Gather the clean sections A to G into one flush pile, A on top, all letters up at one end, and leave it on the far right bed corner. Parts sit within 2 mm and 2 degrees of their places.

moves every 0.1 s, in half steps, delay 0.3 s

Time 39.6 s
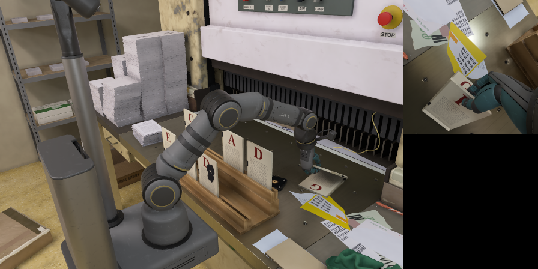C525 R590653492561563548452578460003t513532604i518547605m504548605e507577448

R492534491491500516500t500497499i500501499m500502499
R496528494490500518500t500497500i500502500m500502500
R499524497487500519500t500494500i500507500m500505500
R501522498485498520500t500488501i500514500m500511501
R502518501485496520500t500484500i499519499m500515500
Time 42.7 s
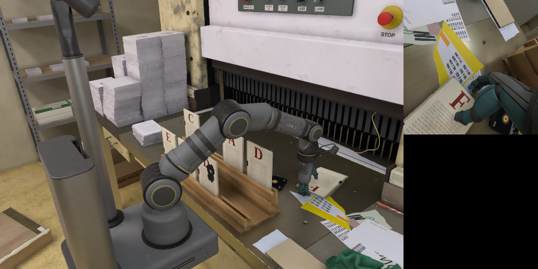C525 R585667487541581542443559442054t513506604i518572605m504573605e514585451

R510496509
R510496508
R508498507
R507498504
hold
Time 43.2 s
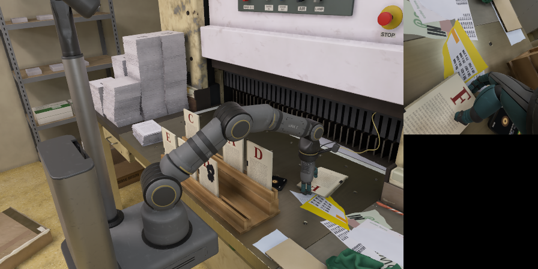C525 R586667490537581546450559437054t513506604i518572605m504573605e515587452

hold
hold
R505498504
R509496505
R510496508
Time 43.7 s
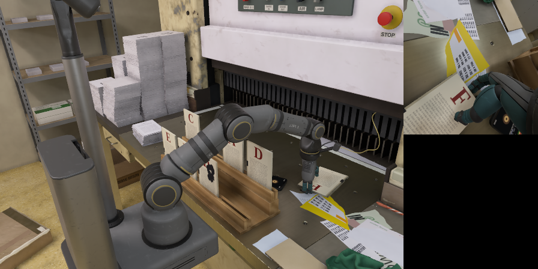C525 R587667491537581546450559437054t513506604i518572605m504573605e516589453

R510496508
R508496507
R507498504
hold
hold
